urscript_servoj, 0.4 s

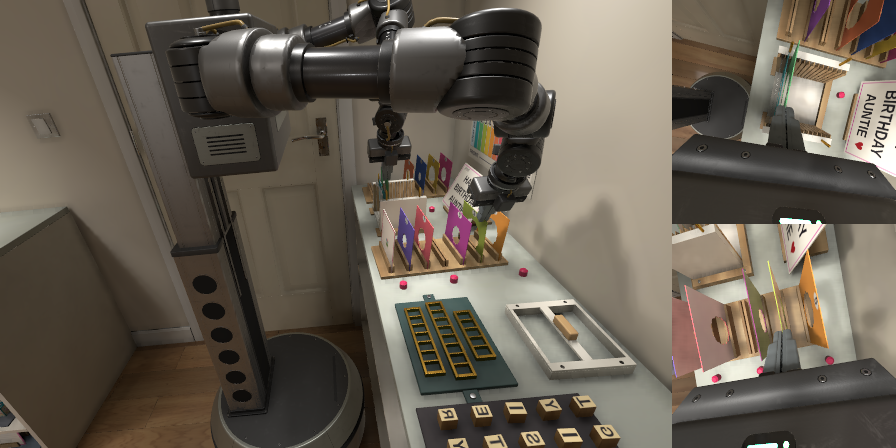R joints 90 26 -113 83 -43 18 -120, 586 -121 133, -1 47 -88, 100 3 0, 0. L joints 107 -9 -125 112 -72 14 114, 397 108 171, 0 42 -91, 100 0 0, 0. Torso joints 803. Base. Camera 235 -813 515, 0 88 -47, 100 -4 -8
servoj([1.5704, 0.4603, -1.9738, 1.4410, -0.7496, 0.3193, -2.0991]) # right
rq_move(254) # right
servoj([1.8730, -0.1652, -2.1738, 1.9602, -1.2508, 0.2417, 1.9923]) # left
rq_move(255) # left
set_torso([0.803])
set_base([0.000, 0.000, 0.0000])

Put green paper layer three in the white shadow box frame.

rq_move(255) # right
servoj([1.8140, -0.1853, -2.2261, 1.9209, -1.2236, 0.1910, 1.9876]) # left
